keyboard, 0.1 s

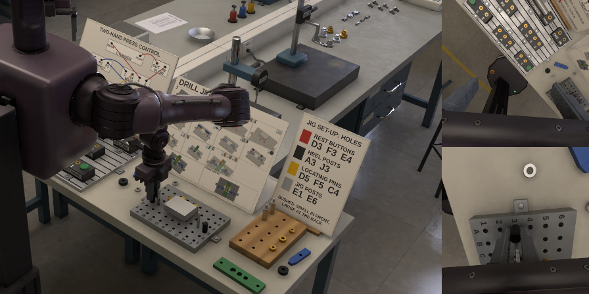R -101 1225 1510, 0 100 0, 60 0 80, 15. L -412 821 1696, 0 100 0, 99 0 14, 110. Base. Camera 1274, 5 57 82, 100 -8 0

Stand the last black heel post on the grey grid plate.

R> z15
